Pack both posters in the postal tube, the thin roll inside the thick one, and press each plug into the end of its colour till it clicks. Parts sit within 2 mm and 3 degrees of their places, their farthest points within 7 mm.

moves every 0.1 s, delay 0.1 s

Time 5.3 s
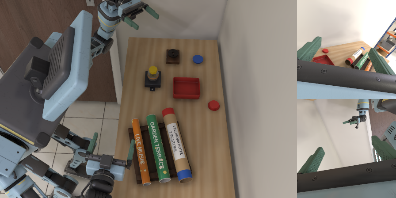C555 R474716366515508599402493516110e428779304 L501713500569506428429489430110e440784542

hold
R500497500e498496497 L500497500
R499490500e494486492 L499491500e499491501
R499482500e492476490 L499483501e498483501
R499476500500500499500e492470491 L499476501500500499500e498477502
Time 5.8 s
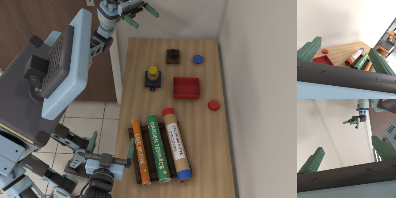C555 R474713366515508599402492516110e427776302 L501710500569506428429488431110e440782542

R499473500e494468492 L500472500e500473504
R500475500e495471494 L500475499e500475503
R500478500e495474496 L500478500e499478502
R501480500e495475496 L500479500e499479501
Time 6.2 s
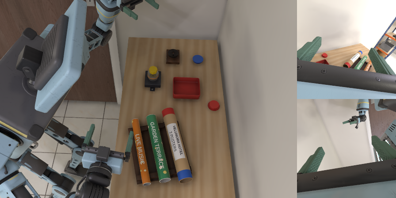C555 R474700366515508599401493516110e424760298 L501698501569506428429489431110e439768543

R501482500e494476496 L501481500e499480500
R501487499e492480497 L501487500500500501500e497485498
R501496499500500501500e493490497 L501496499
L501501499
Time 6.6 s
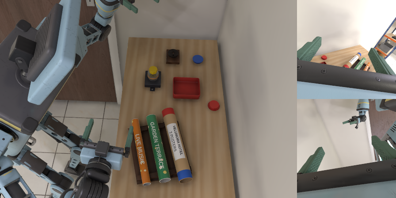C555 R474695366515508599402493516110e421752297 L501692500569506428429489431110e438762543

hold
hold
hold
R497504498499500500460 L503505498500499500469
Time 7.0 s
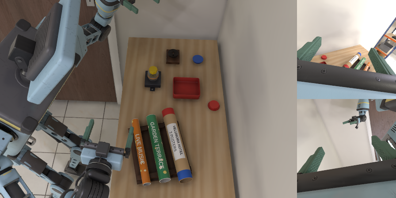C555 R474695366515508599402492516110e421752297 L501692500569506428429488431110e438762543

R494509496497500500460 L508513495501498501500
R491516493495499500460 L514522492501496501500
R487521491493499500462 L518530489501495502500
R483528488491499500500 L523538485502493503500
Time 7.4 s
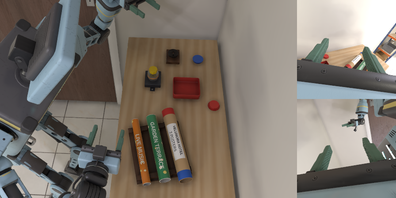C555 R471700364515514598401493516064e418753295 L506699498572508431432488427079e437766541

R480533486488499501500 L527543483503491505500
R478537484486498501500 L528545480503489507500
R477539483485498501500 L528546479504488508500
R476540482485498501500 L528546477505487510500
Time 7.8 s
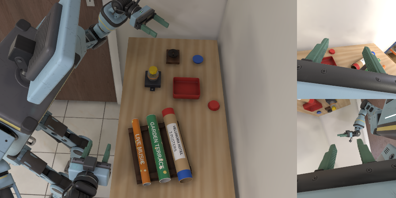C555 R462715357513531594401495515048e408755289 L518718490580517443444486418079e432772538

R476539482485498501500 L527544475505486512500e512491503
R478536484486498500500 L524539475505487513500e522483505
R481533485487499500500 L520534476506488514500e527471511
R483529486489499501500 L517531478506488514500
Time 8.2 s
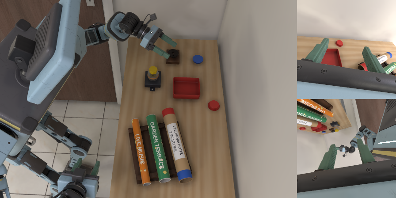C555 R453732350511551586401498514048e395756284 L529737479585536460463485408079e436768539

R484525488490499501500 L513526480505489513500
R486524489491499501500 L511522482504490512500
R486524489491499500500 L510521482505490512500e538485485
R485524489491499500500 L510521481505490514500
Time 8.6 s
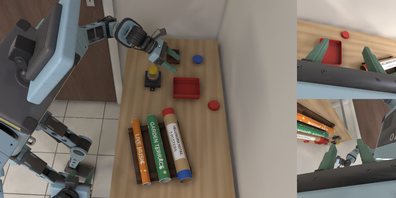C555 R446743345509563577401499513048e384756281 L535748470581554478482486403079e451757540

R485524488490499501500 L509522479506490515500
R486524488491498501500 L507522476506491515500
R487522488492499500500 L506521477507491514500e534502461
R488518490494499500500 L505519481506493512500e527492472
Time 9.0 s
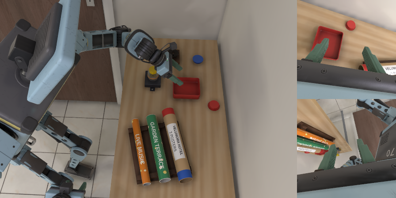C555 R439755339507574567401500511048e372753279 L539758460568573497501494400079e472758521

R491513494496499500500 L504515488505495508500e518489484
R495508497497500500500 L503510493504497505500e510492492
hold
L500501499
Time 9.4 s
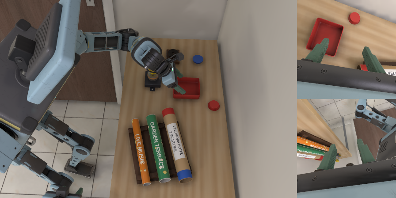C555 R436759337507577564401501511048e368752278 L540763456561579505507501400079e477754516

hold
R500500500 L500500500
B502502503
B509507511
B519514524
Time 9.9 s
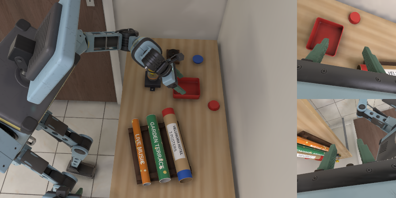C555 R437759338507577564401501510048e372752279 L540763457561579505507501400079e478754518

B528522537
B535529547
B539533552
B540533553
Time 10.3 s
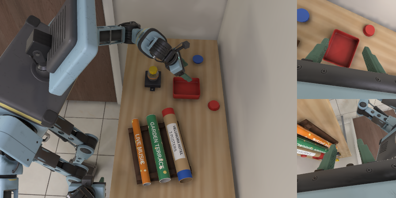C555 R458759349501577564400501500048e396752284 L549763478561579511517501401079e480754531

B538531550
B533527544
B526521535
B517514523
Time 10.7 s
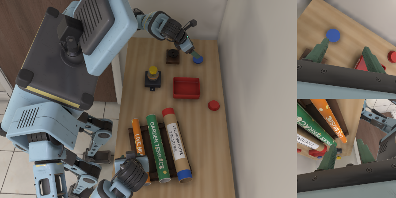C555 R489759371491577563401500485048e437752297 L559763512558579520532500405079e482754554

B507506510
hold
hold
hold
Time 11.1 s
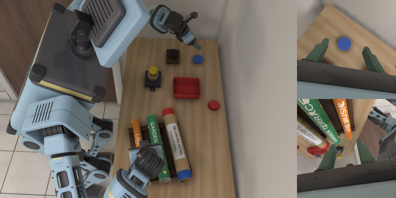C555 R496759378488577563402500481048e448752301 L560763522557579522536500407079e482754561

hold
hold
hold
hold
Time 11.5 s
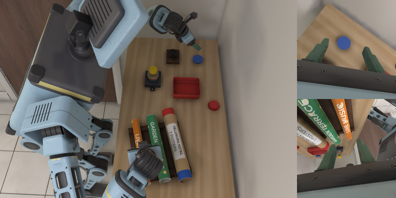C555 R495759378488577563402500481048e447752301 L560763522557579522536500407079e482754560

R500507501
R500516502
R499526504
R499533505
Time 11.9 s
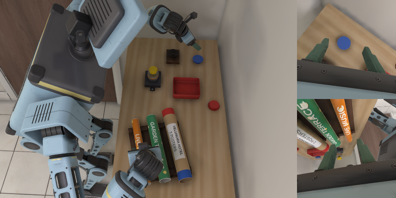C555 R496763378488577563402500481048e446753301 L560763522557579522536500407079e482754560

R499536505
R499534504
R499526505
R499517505
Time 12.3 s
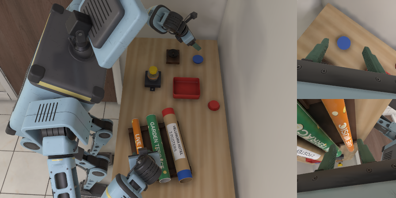C555 R495778380488577563402500481048e442758303 L560763522557579522536500407079e482754560

hold
R500502501
hold
hold
R499506507500500500497
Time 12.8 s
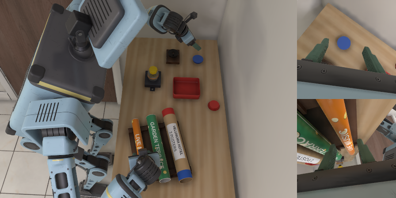C555 R495781381488577563402500481048e441760304 L560763522557579522536500407079e482754560

R497512514
R497516517
R497517517500500500497
R497515513
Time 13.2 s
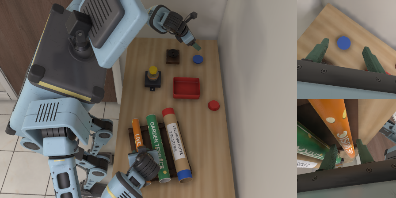C555 R494787387488577563402500481042e442764306 L560763522557579522536500407079e482754560

R498511509500500500497
R499507505
R500503503500500500497
R500501501
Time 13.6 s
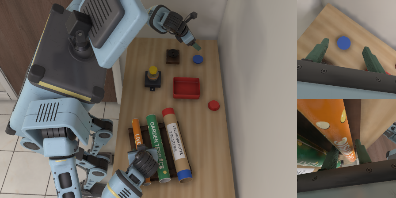C555 R493791391488577563402500481036e442768309 L560763522557579522536500407079e482754560

R500500500500500500497
hold
R500500500500500500497
hold
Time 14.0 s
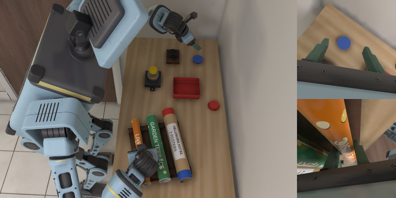C555 R493791391488577563402500481031e442768309 L560763522557579522536500407079e482754560

R500498500500500500497
R500491500
R502481500499499499500
R508471504497496495497
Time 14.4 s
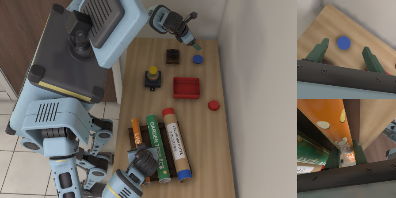C555 R493789391488577563402500481029e443768309 L560763522557579522536500407079e482754560

R516464510494492491500e542501514
R525460516491488487500e559502526
R531459520490486485500e568495533
R536461523490485483500
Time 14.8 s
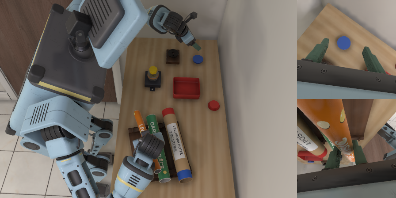C555 R501773396493584553407513467028e460767314 L560763522557579523536501407079e482754560

R539463526489483481500
R541466529489482480500e556458529
R541470530490482480500e544445517
R542474529491482480500e535443515
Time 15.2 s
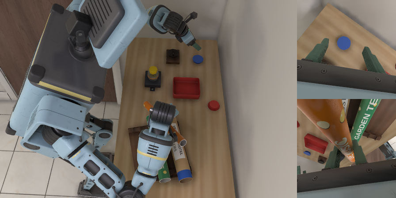C555 R521756409508593536428530438028e492749331 L560763522557579522536501407079e482754560

R542478529492482480500e528458522
R542483530492482479500e523473528
R542487531492482479500
R542491531492481480500
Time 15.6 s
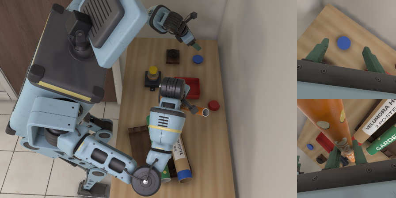C555 R536749421525592529454537419028e501737339 L560763522557579523536501407079e482754560

R542493531492481480500
R541497530492481480500
R541500530492481480500
R540503529492481480500
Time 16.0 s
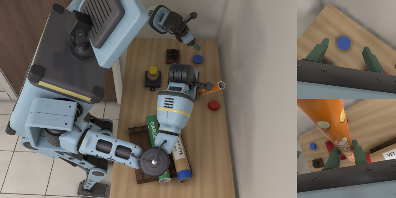C555 R556746436545585527495532406028e508730354 L560763522557579522536501407079e482754560

R540505528492481480500
R539508526492482480500
R537509525491482480500
R532510521492484482500
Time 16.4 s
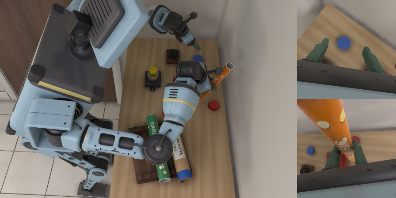C555 R571748446559575530524518405028e509729361 L560763522557579522536501407079e482754560

R526511516493487485500
R518512510495491489500
R510510506497493492500
R504507502
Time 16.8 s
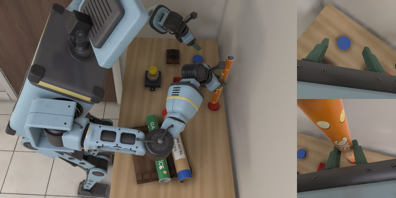C555 R581753453568565534544501410028e510731366 L560763522557579522536500407079e482754560

hold
R500501499500500500500
hold
hold
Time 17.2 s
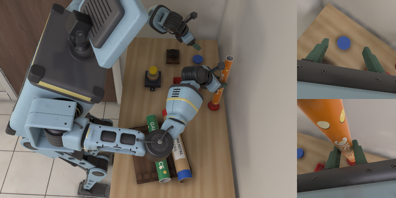C555 R582754453568564534545500411028e510731366 L560763522557579522536500407079e482754560

R499504500
R498508501501500499500
R498510501
R499509500
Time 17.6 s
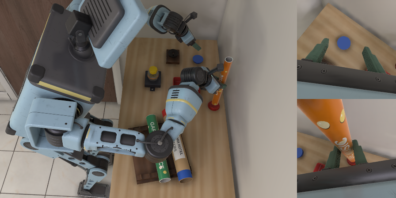C555 R581756453569564535545500411028e510733365 L560763522557579522536500407079e482754560

R500507500
R500506500500500500528
R500504500
hold
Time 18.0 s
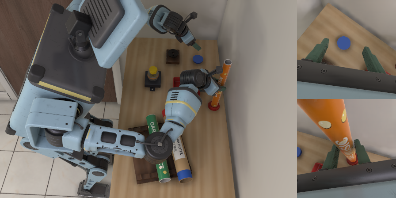C555 R581759453569564535545500411044e509734365 L560763522557579522536500407079e482754560

hold
R499499500
R495495497
R489490494
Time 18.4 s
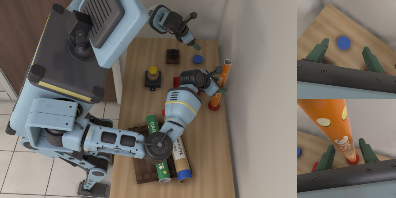C555 R581759453569564535545500411056e509735365 L560763522557579522536500407079e482754560

R481484489501502502500
R475481484503504504500
R471489477506508509500e495502478
R470501471509514515506
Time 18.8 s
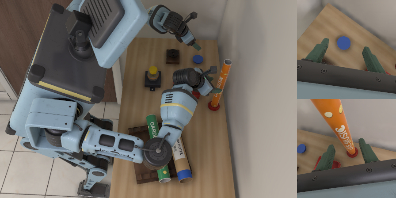C555 R572752447568565534541505409056e509732358 L560763522557579522536500407079e482754560

R471509468511517519500
R472511468512517520500
R472513469512517520500
R472513469511517519500
